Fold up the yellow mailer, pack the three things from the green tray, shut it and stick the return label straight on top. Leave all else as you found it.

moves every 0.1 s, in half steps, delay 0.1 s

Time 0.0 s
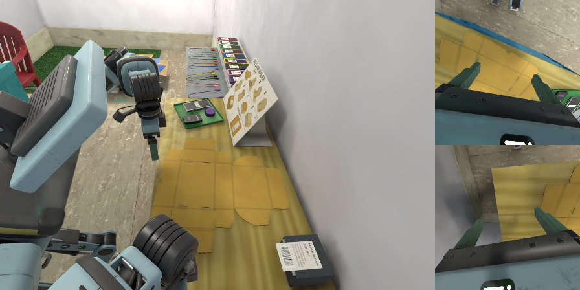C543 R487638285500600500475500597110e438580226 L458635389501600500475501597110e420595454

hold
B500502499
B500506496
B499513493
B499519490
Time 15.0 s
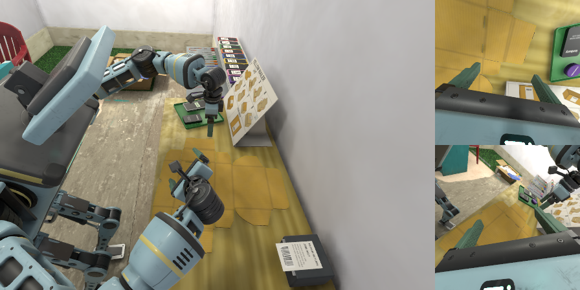C543 R484637370467549581549436559110e452624272 L504649439500600504500496600110e437600474

R520558502452478466500e523454557 Le501508501
R525544494454480467500e516450553
R528538485455482469500e511454549
R531528482458484471500e508454549
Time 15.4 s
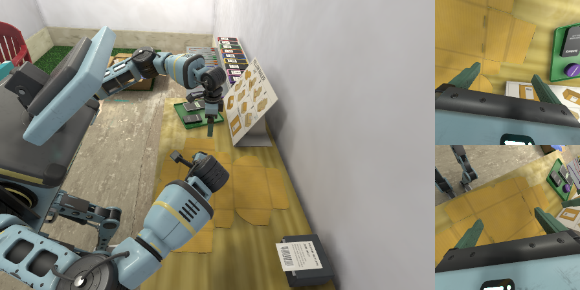C543 R488649370473581552523453585110e456615284 L504649439500600504500496600110e437601474

R531518479460486476500e506460547
R529510478461490477500
R529502478465492478500
R529498478468492481500
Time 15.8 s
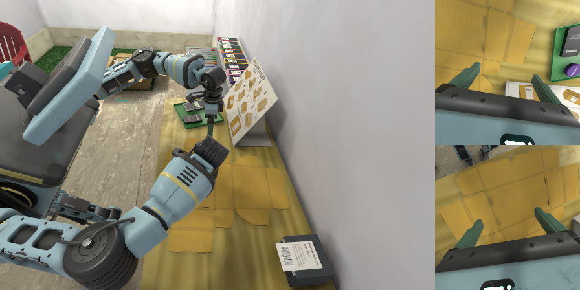C543 R496652365487597520507481598110e457607293 L504649439500600504500496600110e437601474

R525494479474494484500
R519492482477496487500
R517492485481496488500
R514492488484496491500
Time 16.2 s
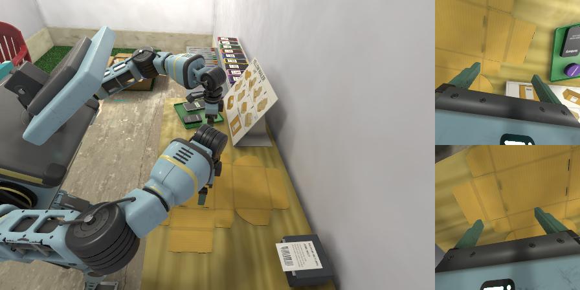C543 R500651361497600502502498600110e457603298 L504649439500600504500496600110e437601474

R511494491490498493500
R505496494493500496500
R503498497
hold
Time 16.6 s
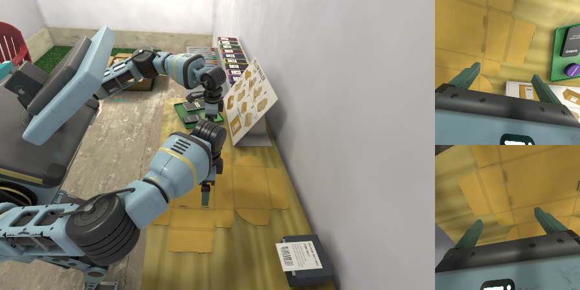C543 R502650359500600496501504600110e457601300 L504649439500600504500496600110e437601474

hold
R504508507500500500486 L504508501500502500486
R510516512500500500465 L510518501500502500466
R515522519 L514524502
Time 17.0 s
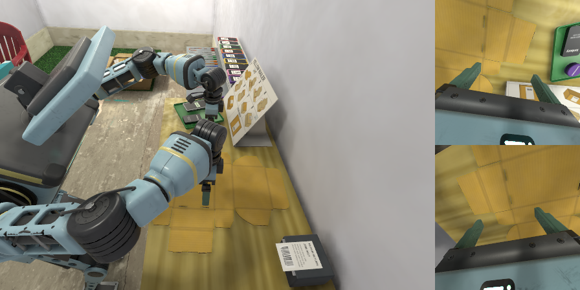C543 R503652361500600496501504600110e457602302 L505651440500600504501496600093e438602474

R518524522501500501460 L517526502500500500462
R518524522500500500460 L517528502
R518524519500500500460 L517528502500500500471
R518524519500500500460 L517526502
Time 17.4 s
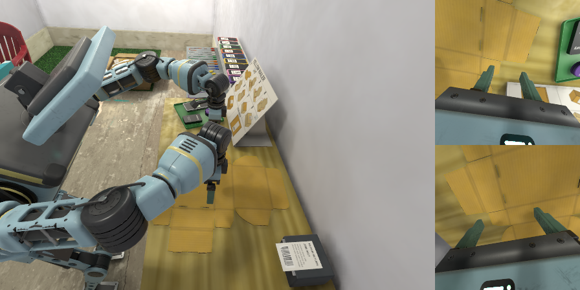C543 R507657365499600496501504600093e459606308 L509657440500600504501496600041e440605472

R518524519501500499460 L516528501500500500474
R518524519501500499460 L516528501
R517526516500500500460 L516528501500500500479
R520532516500500500460 L518532501
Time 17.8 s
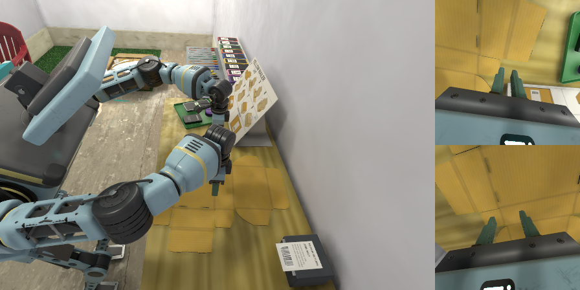C543 R511662369500600497501503600035e460609313 L512663440499600504501496600001e442609470

R524542515500500500464 L523540502
R533558512 L531558502
R537572507 L538572500
R530568503 L532568498
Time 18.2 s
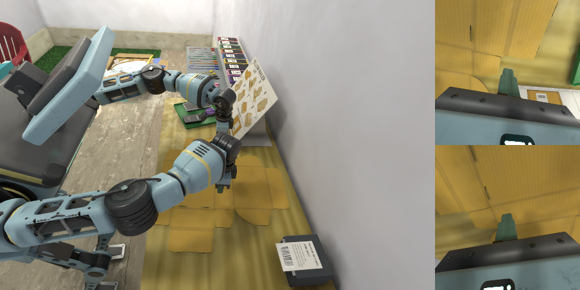C543 R517674372499600497501503600000e462618321 L518675441499600504502496600000e446617464

R518552501 L523554499
R508532500 L510534501500500497500
R503520500 L503522500
R500512500 L500512500
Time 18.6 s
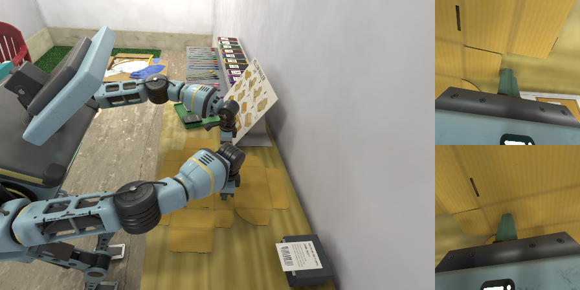C543 R520682372500600497501503600000e462623324 L521684441500600504502496600000e448622461

hold
hold
L500504497
L497502494
L498502490
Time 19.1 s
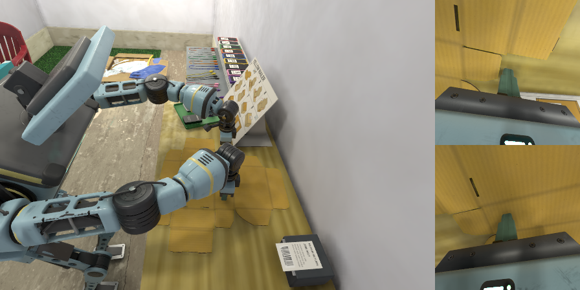C543 R520682372500600497501503600000e462623324 L521684440500600504502496600000e448622461

L498502490
L501502490
L501500490
L501492493
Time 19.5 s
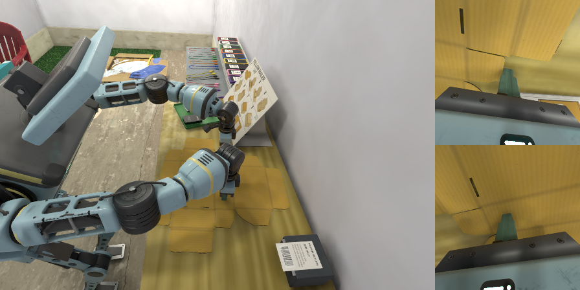C543 R520682372500600497501503600000e462623324 L521684439500600504501496600000e448622460

L501482496
L501472493
L501466487e500476492
L501462482
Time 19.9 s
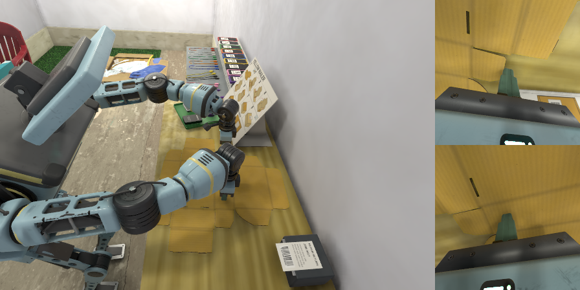C543 R520682372500600497501503600000e462623324 L521679438500600504501496600000e448619459

L501462473
L500464462493502502500
L500468450484502502500
L498480441477502501500
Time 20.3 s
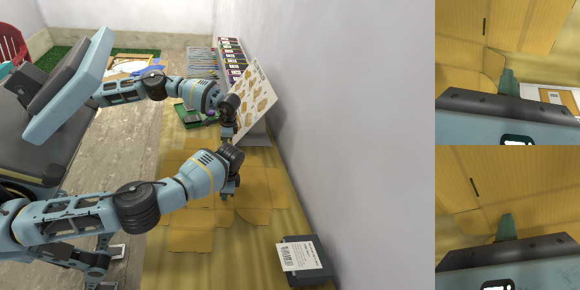C543 R520682372500600497501503600000e462623324 L520670430500600497502503600000e448616456

L499492434475502501500
L501500438472500501500
L501510438472498501500
L501524443472498501500
